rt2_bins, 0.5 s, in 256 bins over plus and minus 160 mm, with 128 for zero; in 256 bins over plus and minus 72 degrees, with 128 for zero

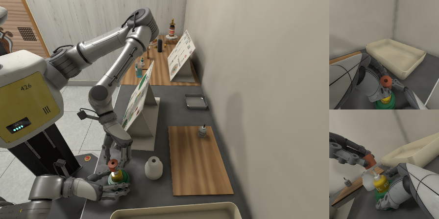R 503 48 33, 21 90 -39, 97 -17 14, 94, tips 13 18 138, 26 126 129, 7 130 132, -15 105 132. L 514 48 136, 10 -55 -83, -98 -19 0, 27, tips 15 -28 134, 25 -72 135, 7 -72 135, -11 -46 60. Camera 803 -127 668, -36 65 -67, 85 52 4

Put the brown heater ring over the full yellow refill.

0 128 128 128 128 128 128 61 128 128 128 128 128 128 128 128 128 128 128 128 128 128 115 127 128 127 224 128 128 127 128 128 128 128 128 128 128 128 128
